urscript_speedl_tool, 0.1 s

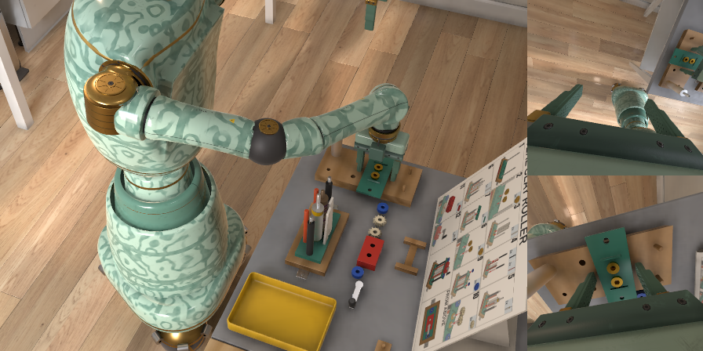R 242 1245 1097, 0 100 -2, 92 0 -38, 70. L 247 1010 1390, 0 100 0, -37 0 -93, 110. Base. Camera 1280, -1 75 66, 100 2 0

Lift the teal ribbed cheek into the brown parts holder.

speedl(in_tool([0.000, 0.000, 0.000, 0.00, 0.00, 0.00]), a=5) # right
rq_move(89) # right
speedl(in_tool([0.000, 0.000, 0.000, 0.00, 0.00, 0.00]), a=5) # left
rq_move(0) # left
set_base([0.000, 0.000, 0.00])
